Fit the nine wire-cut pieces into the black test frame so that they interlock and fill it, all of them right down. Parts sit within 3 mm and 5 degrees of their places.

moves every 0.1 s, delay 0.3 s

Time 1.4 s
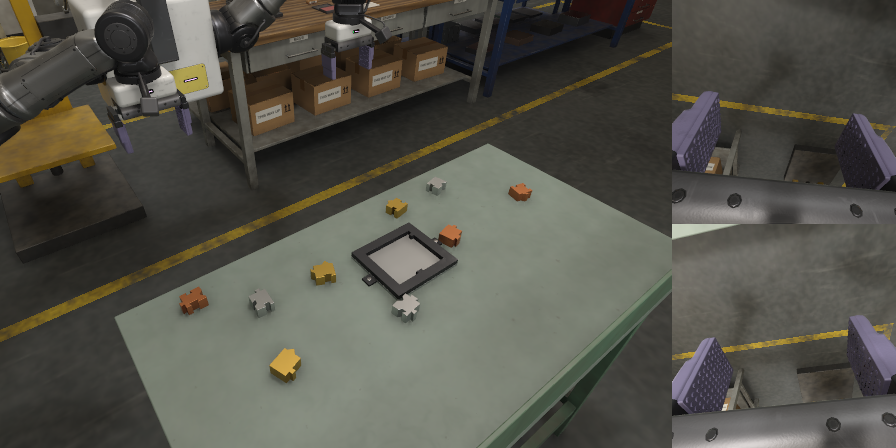C541 R423600423500600500420500440094e349590418 L508603507500600500420500440094e503543587

hold
B503500496
B509500484
B518500469
B527501454
B534502443
B539503434
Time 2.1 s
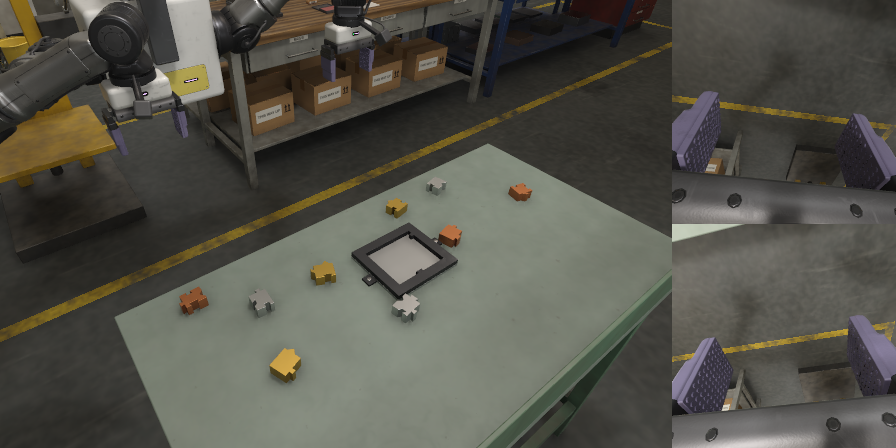C541 R420601420500600500418500443094e348590417 L508603501500600500418500443094e504543584

B542505429
B543508428
B540510431
B535510437
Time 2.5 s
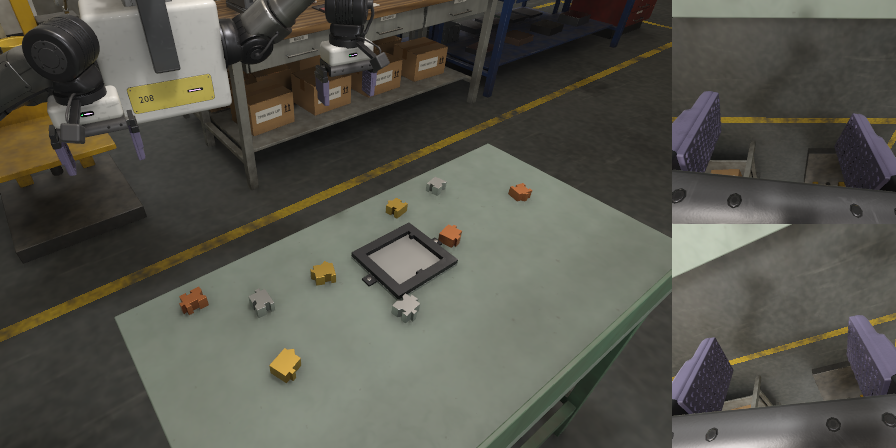C541 R405600402500600500409500458094e334590413 L506603467500600500409500458094e516543552

B529510446
B522509459
B514506474
hold
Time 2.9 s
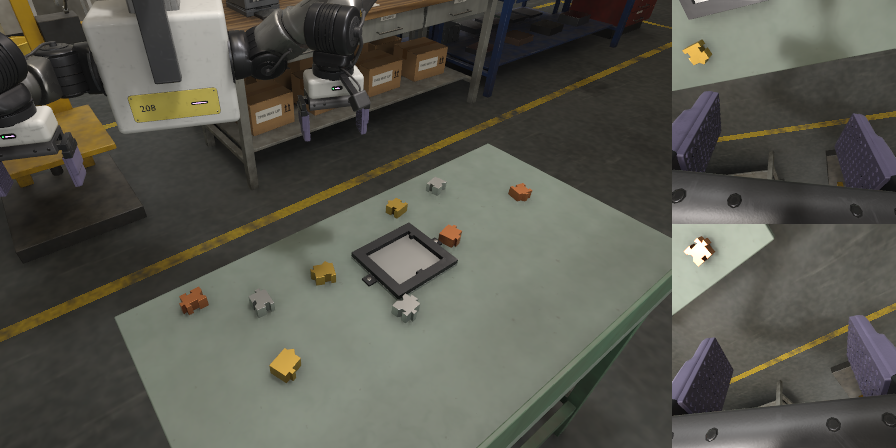C541 R388600387500600500403500477094e320590412 L499603430500600500403500477094e526543510

hold
hold
R496512500e492498503 B501501499
R492524497e482497507
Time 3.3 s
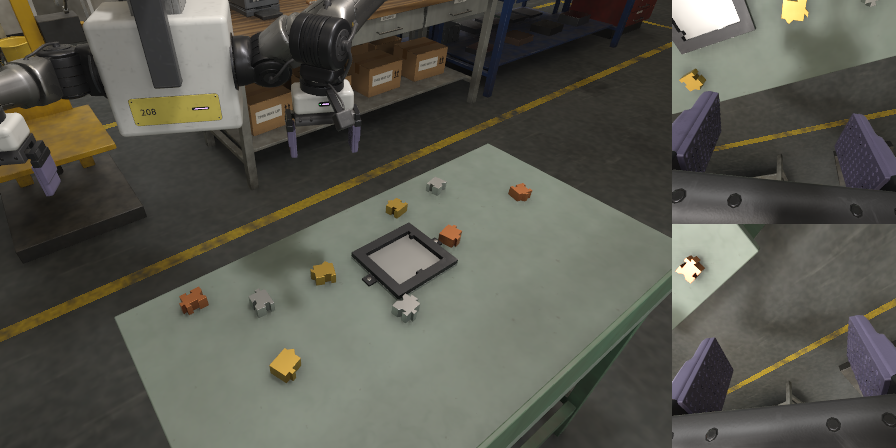C541 R382600383500600500401500484094e314590413 L496603419500600500401500484094e528543493

R486537497e474496511
R482545498e474502511
R480550498e477514509
R482550497
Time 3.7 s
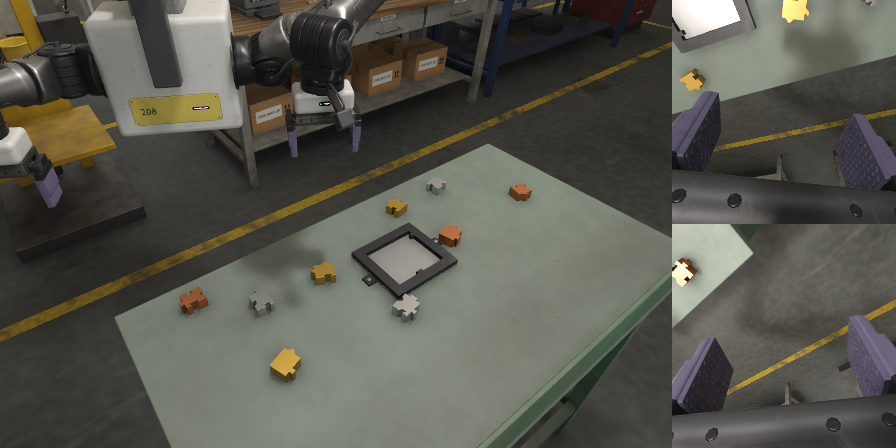C541 R380607383500600500401500484094e311589415 L496603419500600500401500484094e529543493

R483549497
R482549497
R482546498
R484540498
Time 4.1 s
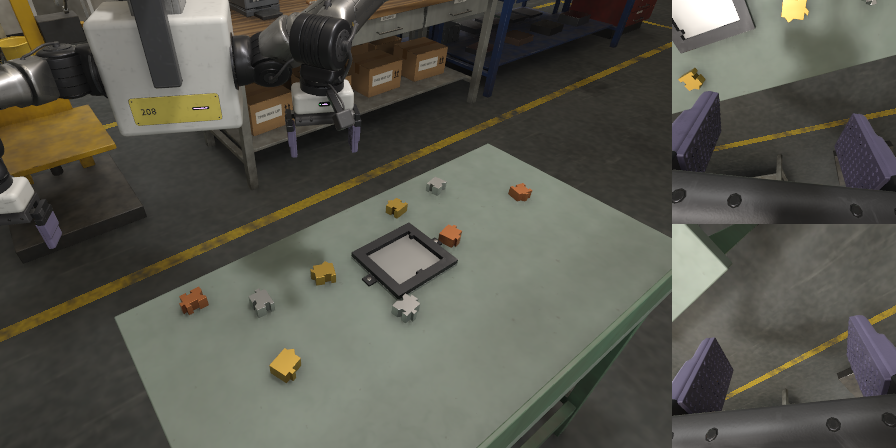C541 R372629382500600500401500484094e301594418 L496603419500600500401500484094e529543493

R489530498
R493520498
R497510499
hold
